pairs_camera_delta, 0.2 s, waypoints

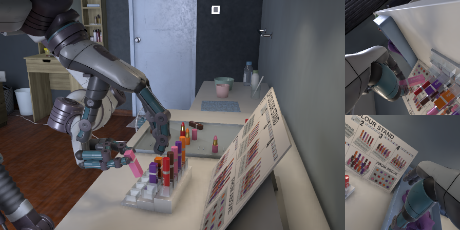R -88 38 587, 0 96 29, 97 7 -22, 119, tips 21 -14 152, 30 130 154, 6 130 155. L -114 97 816, 97 10 -23, 25 -48 84, 3, tips 21 -41 153, 24 -74 155, 9 -56 78. Base. Camera 462, 0 -96 -30

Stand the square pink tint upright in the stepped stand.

R: position x=+0 y=+0 z=+0 rotation rx=+0.2 ry=+0.0 rz=+0.0 thumb thumb_x=+0 thumb_y=+0 thumb_z=+0 index index_x=+0 index_y=+0 index_z=+0 | L: position x=+22 y=+16 z=-6 rotation rx=+0.5 ry=+1.1 rz=+0.5 grip=-3 thumb thumb_x=+2 thumb_y=-13 thumb_z=-4 index index_x=+2 index_y=+13 index_z=-5 middle middle_x=+0 middle_y=+1 middle_z=+1 | base forward=+0 left=+0 turn_left=+0.0
